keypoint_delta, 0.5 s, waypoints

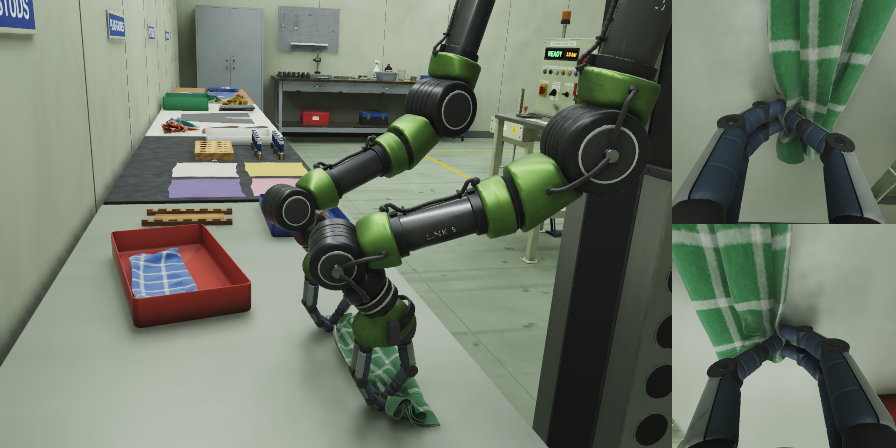R 3 479 984, 4 100 1, -93 4 -36, 0, tips 0 -10 143, 12 3 146, -12 2 146. L 85 478 746, 3 100 1, 97 -3 26, 0, tips 0 8 145, 12 -6 147, -12 -6 147. Base. Camera 1316, 1 29 96, 100 -4 0

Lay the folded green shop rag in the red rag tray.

R508491503488500495488498495t500518491i500484492m500485492 L506491502490501497490500497t500478488i500519490m500518491 B500500500
